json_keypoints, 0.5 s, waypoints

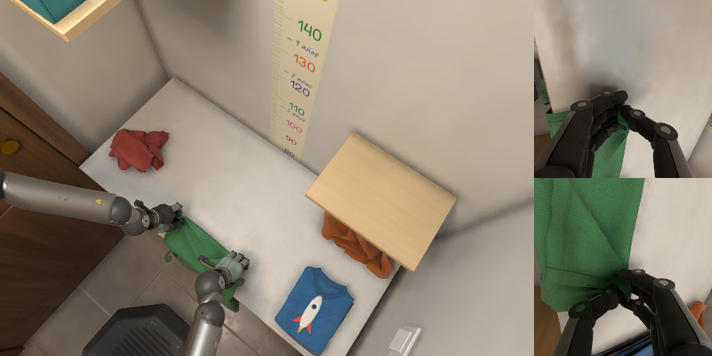R 607 -137 37, 41 0 -91, 89 20 40, 0, tips 0 -4 142, 23 2 144, 0 12 148, -23 1 144. L 603 135 36, 41 -1 -91, 91 1 41, 0, tips 0 5 142, 23 -3 144, 0 -13 147, -23 -3 144. Base. Camera 558 -280 1176, 28 21 -94, 62 -78 1
{"right": {"points": [557.8, -137.0, 146.4, 597.9, -138.7, 32.9, 615.8, -134.6, 40.9], "thumb": [0.0, -4.1, 142.2], "index": [23.0, 2.5, 143.8], "middle": [0.0, 12.5, 147.8], "ring": [-23.0, 1.5, 143.9]}, "left": {"points": [554.3, 136.1, 145.9, 612.2, 135.3, 40.3, 593.9, 135.2, 32.2], "thumb": [0.0, 4.8, 142.4], "index": [23.0, -3.1, 144.0], "middle": [0.0, -12.9, 147.5], "ring": [-23.0, -3.3, 144.1]}, "base": [0.0, 0.0, 0.000]}

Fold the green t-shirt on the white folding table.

{"right": {"points": [613.6, -135.2, 143.0, 659.1, -137.5, 31.6, 676.6, -133.4, 40.4], "thumb": [0.0, 1.9, 139.2], "index": [23.0, 3.2, 143.6], "middle": [0.0, 1.7, 143.7]}, "left": {"points": [610.9, 136.8, 141.9, 674.3, 135.2, 39.5, 656.5, 135.1, 30.4], "thumb": [0.0, -2.0, 139.1], "index": [23.0, -3.0, 144.1], "middle": [0.0, -2.0, 143.5], "ring": [-23.0, -2.8, 143.9]}, "base": [-0.1, 0.0, 0.000]}
